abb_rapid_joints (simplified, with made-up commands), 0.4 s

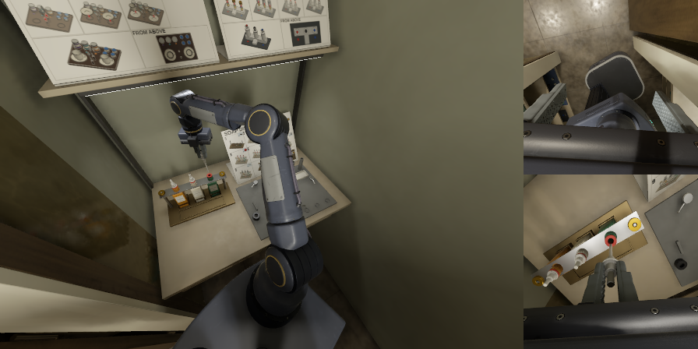R joints 15 43 29 59 -40 86 60, 590 -272 285, 0 0 -100, -73 -68 0, 14. L joints 6 -33 -12 112 -26 94 35, 169 385 390, 0 0 -100, 82 -57 0, 110. Torso joints 587. Base. Head -45 48. Camera 27 -56 779, 47 -47 -75, -71 -70 0
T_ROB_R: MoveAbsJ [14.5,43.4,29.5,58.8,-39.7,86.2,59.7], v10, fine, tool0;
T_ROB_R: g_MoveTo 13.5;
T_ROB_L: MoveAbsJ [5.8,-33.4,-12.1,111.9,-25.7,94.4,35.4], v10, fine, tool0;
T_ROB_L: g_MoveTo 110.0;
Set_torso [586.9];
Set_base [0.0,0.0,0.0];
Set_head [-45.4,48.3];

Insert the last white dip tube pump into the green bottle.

T_ROB_R: MoveAbsJ [15.9,44.9,29.1,59.7,-39.1,83.9,59.2], v60, fine, tool0;
T_ROB_R: g_MoveTo 0.2;
Set_base [0.0,-0.1,0.0];
